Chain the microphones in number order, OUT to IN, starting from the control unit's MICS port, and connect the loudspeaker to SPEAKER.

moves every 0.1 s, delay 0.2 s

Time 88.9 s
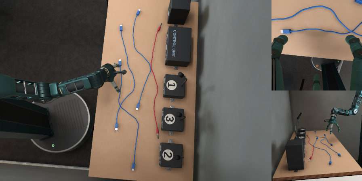C578 R460841337507600502452505412147t500416653i573542653m427542653e383791305

hold
R500499501500498499500t500506500i495497500m505497500
R500497502500496497500t500512500i490494500m510494500
R500496503499492494500t500511500i490494500m510494500
R501495503499489492500t500509500i491495500m509495500
R501494504498486491500t500506500i491495500m509495500
R501493505498485490500t500505500i491495500m509495500
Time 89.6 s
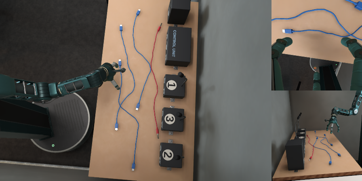C578 R460840338512599502460506409127t500428653i562536653m438536653e382791305

R501494505499484490500t500505500i491495500m509495500
R501494505499484490500t500507500i491495500m509495500
R501493504499485489500t500508500i490494500m510494500
R500493505498485489500t500508500i490494500m510494500
R500494504498484489500t500508500i490494500m510494500
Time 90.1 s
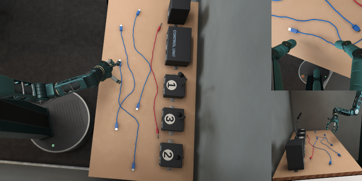C578 R461837340529596505487509401100t500438653i549528653m451528653e379792305

R501493505499484490500t500508500i490494500m510494500
R501493505499484490500t500508500i489494500m511494500
R501493505499485490500t500509500i489494500m511494500
R500494504498484489500t500512500i489493500m511493500
R501494504498484489500t500512500i489493500m511493500
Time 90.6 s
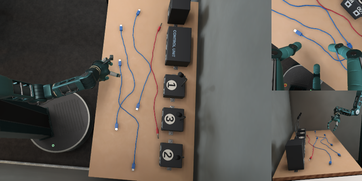C578 R462833343544589512517505402068t500450653i534519653m466519653e376793304

R500494504498484489500t500513499i490494499m510494499
R501494504499485490500t500513499i494497499m506497499
R501494504499485490500t500513500i496498500m504498500
R501493504498484490500t500506500i499499500m501499500
R501493504498484489500t500507497i487493495m513493495
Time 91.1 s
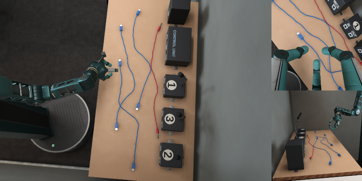C578 R462830345556579524544497410034t500470652i520512652m480512652e374794303

R501494505499484489500t500502500i499500500m501500500
R500495504499485490500t500505499i495497498m505497498
R501494504498485490500t500511496i489494494m511494494
R501493504498484489500t500499501i503502501m497502501
R501494504498484489500t500497502i507504503m493504503
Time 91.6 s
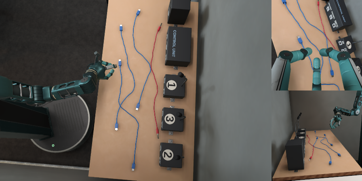C578 R463826348561569538565484426018t500479651i514508651m486508651e375794302

R501494504499484490500
R501494503499485490500
R501494503498485490500
R501495503498486490500
R501495503499488492500
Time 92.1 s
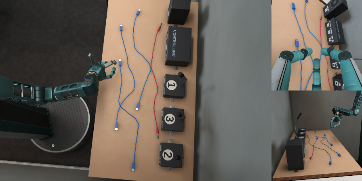C578 R463823350560559554578468447024t500479652i518510652m482510652e377793302

R500496503499491494500
R500497502499494496500
hold
hold
hold
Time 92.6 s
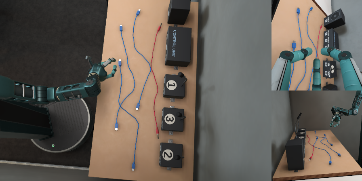C578 R464820352557553563582457462025t500478652i518510652m482510652e380792302

B503500501
B511500505
B523500511
R503502501 B535501517
B545501521
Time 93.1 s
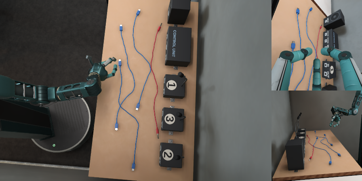C578 R465820353557553563582457462025t500478652i518510652m482510652e382792302

B555501524
R502501502 B562501526
B567502530
B568502532
B569502531
